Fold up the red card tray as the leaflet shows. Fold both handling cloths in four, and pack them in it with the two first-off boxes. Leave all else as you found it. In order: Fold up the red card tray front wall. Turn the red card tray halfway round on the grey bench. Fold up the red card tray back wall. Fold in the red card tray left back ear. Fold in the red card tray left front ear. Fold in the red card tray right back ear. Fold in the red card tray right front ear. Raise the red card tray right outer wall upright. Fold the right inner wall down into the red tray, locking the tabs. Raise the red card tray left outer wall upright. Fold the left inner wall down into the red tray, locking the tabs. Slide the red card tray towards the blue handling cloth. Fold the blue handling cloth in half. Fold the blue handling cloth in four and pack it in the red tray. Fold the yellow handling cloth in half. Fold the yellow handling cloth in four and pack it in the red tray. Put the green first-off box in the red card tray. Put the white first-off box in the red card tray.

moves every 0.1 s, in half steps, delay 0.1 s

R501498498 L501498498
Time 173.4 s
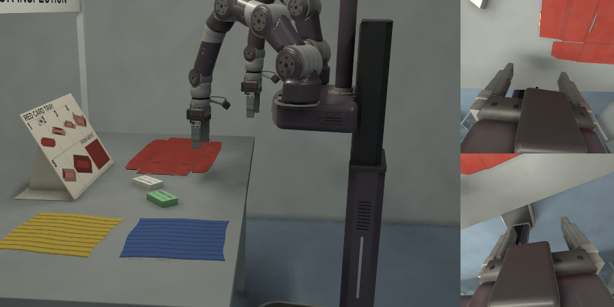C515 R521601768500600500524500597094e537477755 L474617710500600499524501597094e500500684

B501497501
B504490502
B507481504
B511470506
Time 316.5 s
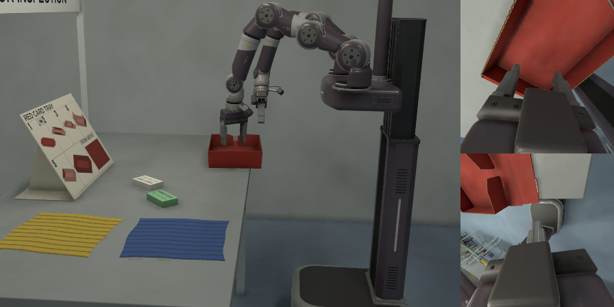C515 R535626849498587450504550587000e560513858 L503628758500599511591496540070e534508741

L497522521510532507500
L500522520511530505500
L500522520511528505500
L501522518509528504500
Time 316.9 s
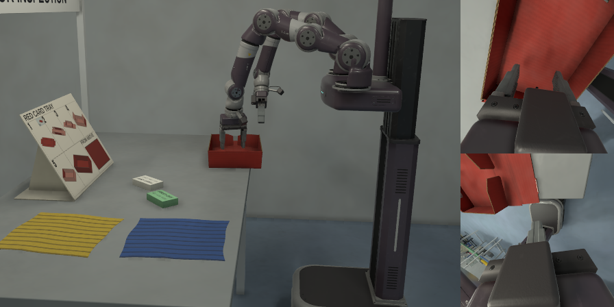C515 R535626849498587450504550587000e560513858 L503633763499598519598497518070e532513742

L499520517508528506500
L500522513507522503500
L499524511505518502500
L501530507504512502500
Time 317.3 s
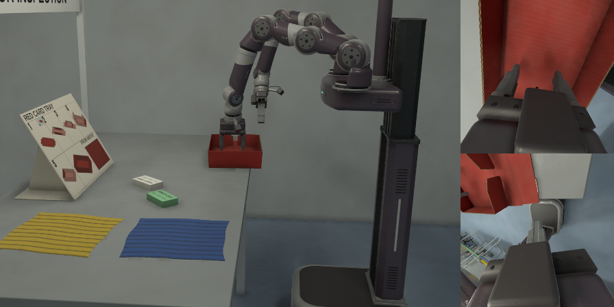C515 R535626849498587450504550587000e560513858 L503638767501597524600499500070e530519743

L502532505
L502528501502502501500
L500518500
hold
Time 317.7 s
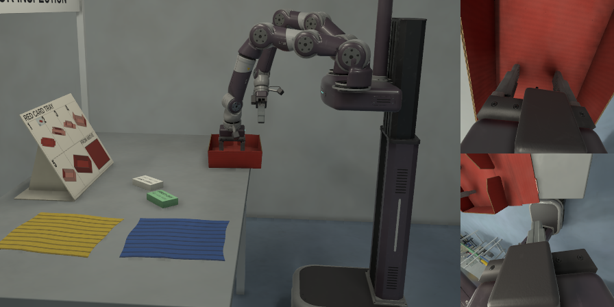C515 R535626849498587450504550587000e560513858 L502644768501597525600500496070e529525743

L501510498
hold
hold
R501498498 L505508498
L512510497
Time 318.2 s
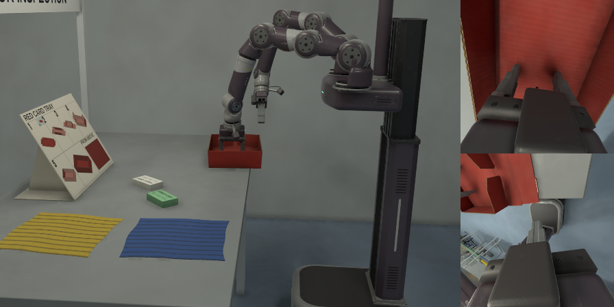C515 R535626849498587450503550587000e560514858 L502644768501597525600500496070e529525743

L519510498
L528510497
L528510497
L526510496
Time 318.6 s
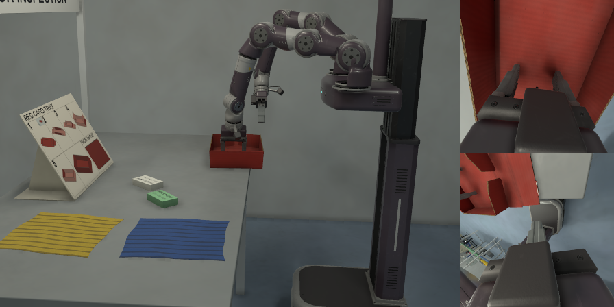C515 R535626849498587450504550587000e560514858 L504644768501597526600500496070e530524744

hold
hold
hold
R500516496497500501500 L505514498
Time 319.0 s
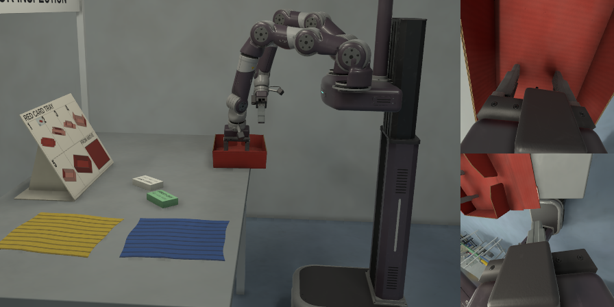C515 R535626849498587450504550587000e560513858 L507644768501597526600500496069e530524744

R496538494495498502500 L505518498
R492554494493496501500 L503520497
R490560493494496499500
R491562491494498499500
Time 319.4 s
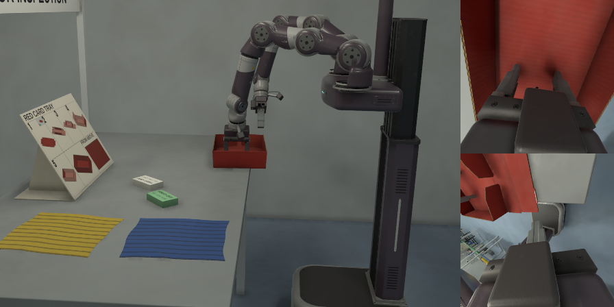C515 R534633848499585447502553585000e558521859 L507644768501597526600500496069e530524744

R493558492493498501500
R493552490493500501500
R495544491495500502500
R498526495
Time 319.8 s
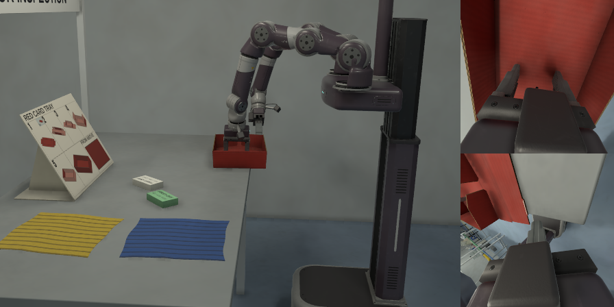C515 R532646847500581442501558581000e556536861 L507644768501597526600500496069e530524744

hold
R501498498
hold
hold
